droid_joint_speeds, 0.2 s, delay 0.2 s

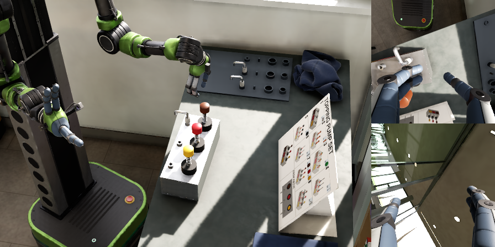R joints 21 -18 142 3 -30 -3, 491 -374 630, 68 -24 69, -65 24 72, 126, tips 0 -75 146, 12 74 147, -12 74 147. L joints -2 2 107 -41 -106 -104, 469 275 216, -2 -1 -100, 4 100 -1, 41, tips 0 29 145, 12 -29 147, -12 -28 146. Torso joints 793. Base. Camera 1275 -983 1551, -40 58 -71, 84 55 -3

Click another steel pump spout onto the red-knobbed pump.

[0.00, 0.00, 0.00, -0.01, 0.00, 0.00, 0.00, 0.000, 0.000, 0.000, 0.000, 0.000, 0.000, 0.000, 0.000, 0.000, 0.56, 0.09, -0.24, 0.10, 0.43, -0.23, 0.68, 0.000, 0.000, 0.000, 0.000, 0.000, 0.000, 0.000, 0.000, 0.000, 0.000, 0.000, 0.000, 0.00]
